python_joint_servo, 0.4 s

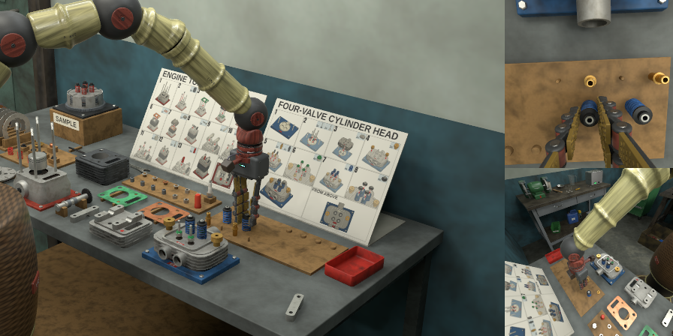R joints -22 43 26 65 1 45 -28, 685 261 46, -1 0 -100, -75 66 1, 23. Torso joints 252. Base. Camera 596 -1530 929, 5 92 -38, 100 -4 3
arm.servo_j([-0.375, 0.746, 0.461, 1.140, 0.009, 0.794, -0.483])
arm.gripper.move(0.023)
torso.move(0.252)
base.move(0.000, 0.000, 0.000)

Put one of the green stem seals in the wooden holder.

arm.servo_j([-0.376, 0.735, 0.461, 1.148, 0.009, 0.795, -0.483])
arm.gripper.move(0.036)
